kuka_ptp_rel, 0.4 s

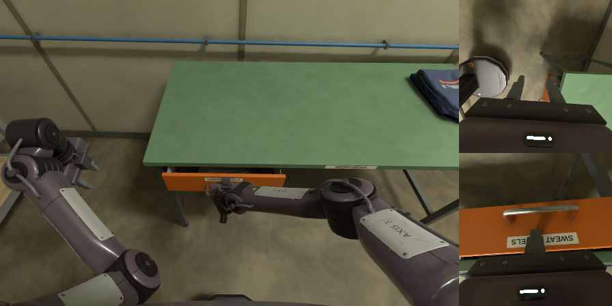R joints 53 4 -110 54 -10 -47 118, 580 12 739, 70 -1 -72, 1 100 0, 0. L joints 22 -10 44 106 -40 -115 -95, 466 393 975, 14 0 -99, 99 -1 14, 45. Torso joints 813. Base. Head 0 52. Camera 129 1 1517, 61 0 -79, 0 -100 0

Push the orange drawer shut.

R: PTP_REL {A1 -0.02, A2 -0.38, A3 0.27, A4 -1.04, A5 -0.09, A6 0.65, A7 -0.27}
R: GRIP(0.3)
